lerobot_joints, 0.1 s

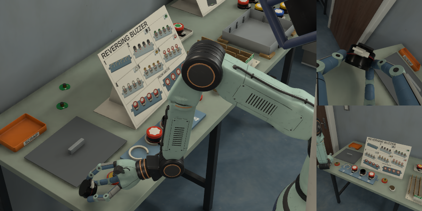R joints -22 52 115 -16 -64 84, 543 304 856, 74 58 -34, 64 -77 8, 36, tips 0 -56 147, 10 7 148, -8 6 148. Torso joints 277. Base. Camera -231 1038 1996, 46 -63 -62, -81 -59 1
{"j1.pos": -21.5, "j2.pos": 52.1, "j3.pos": 114.9, "j4.pos": -16.3, "j5.pos": -63.8, "j6.pos": 84.1, "grip.pos": 26, "thumb_x.pos": 0.0, "thumb_y.pos": -55.9, "thumb_z.pos": 147.0, "index_x.pos": 10.3, "index_y.pos": 7.0, "index_z.pos": 148.2, "middle_x.pos": -8.2, "middle_y.pos": 5.9, "middle_z.pos": 147.8, "t1.pos": 277.2, "forward.pos": 0.0, "left.pos": 0.0, "turn_left.pos": 0.0}

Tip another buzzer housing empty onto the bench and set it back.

{"j1.pos": -22.6, "j2.pos": 46.6, "j3.pos": 114.7, "j4.pos": -15.7, "j5.pos": -48.2, "j6.pos": 85.9, "grip.pos": 15, "thumb_x.pos": 0.0, "thumb_y.pos": -47.7, "thumb_z.pos": 146.9, "index_x.pos": 8.5, "index_y.pos": 0.8, "index_z.pos": 146.4, "middle_x.pos": -6.8, "middle_y.pos": 2.7, "middle_z.pos": 146.6, "t1.pos": 277.1, "forward.pos": 0.0, "left.pos": 0.0, "turn_left.pos": 0.0}
